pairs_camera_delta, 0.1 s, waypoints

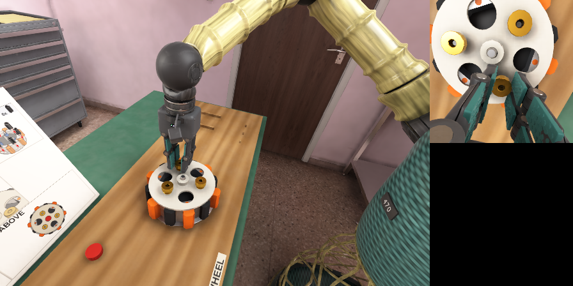R -88 42 521, -10 80 60, -96 -24 16, 22. Camera 463, 10 -79 -60

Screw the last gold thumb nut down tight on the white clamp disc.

position x=+0 y=+0 z=+0 rotation rx=-3.3 ry=+31.3 rz=+23.5 grip=-22
